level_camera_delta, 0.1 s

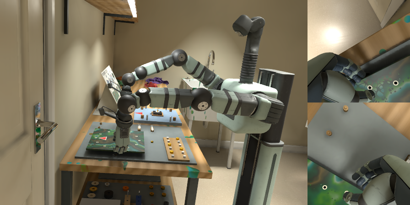R -142 409 1250, -19 65 -74, 13 76 63, 24, tips 13 21 104, 18 58 105, 3 58 105, -11 58 102. L -116 434 989, -31 64 71, -26 -77 58, 25, tips 12 -20 105, 18 -58 105, 3 -58 106, -10 -58 102. Base. Camera 500, 2 24 97, 100 -9 0

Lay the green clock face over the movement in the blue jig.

R495525492499506498500t500500500i500499500m500500500r500501500 L499509500500500501500t500500500i500500500m500500500r500500500 B500500500
